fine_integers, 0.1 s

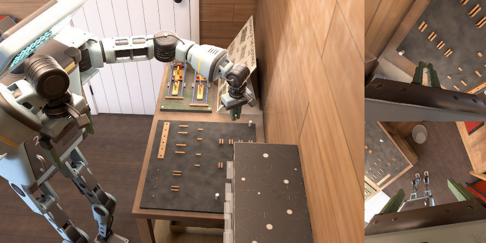R 396 -171 491, 0 0 -100, 0 -100 0, 110. L 580 466 108, 1 1 -100, -63 -78 -1, 12. Base. Camera 919 -540 1124, -36 61 -70, 88 47 -5
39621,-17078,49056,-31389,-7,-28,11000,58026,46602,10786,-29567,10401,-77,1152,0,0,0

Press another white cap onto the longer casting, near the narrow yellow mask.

39603,-17063,49067,-31395,-7,-37,11000,54907,48592,13586,-29613,10413,-39,0,-5,-9,1
